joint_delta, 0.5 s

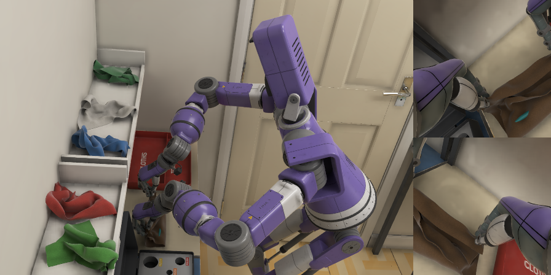R joints 107 30 -100 102 41 -69 83, 545 -45 72, -6 0 -100, 100 4 -6, 0, tips 15 39 126, 21 52 126, 4 50 125, -13 47 122. L joints 98 47 -88 109 37 -62 66, 548 134 81, 1 0 -100, -99 15 -1, 0, tips 15 -38 125, 21 -52 126, 5 -50 126, -12 -47 122. Torso joints 376. Base. Camera 472 1266 1305, -7 -80 -59, -100 1 9

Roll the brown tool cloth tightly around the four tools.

R503526504563488469523500t502523491i499487495m501494497r500501500 L496521507557488451542500t501479492i499513495m500506497r500500500 B500500500
